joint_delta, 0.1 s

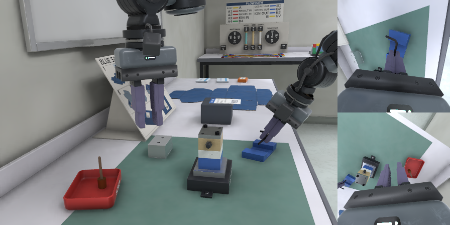R joints 48 -10 -3 37 48 -84 100, 643 -186 192, 0 0 -100, 66 -75 0, 21. L joints 37 30 -87 88 -42 -15 110, 295 6 53, -13 -50 -85, 25 82 -52, 4. Torso joints 622. Camera 1101 21 340, -90 -33 -27, -34 94 -4

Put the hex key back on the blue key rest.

R499500499501501499499500 L494493498482509506488496
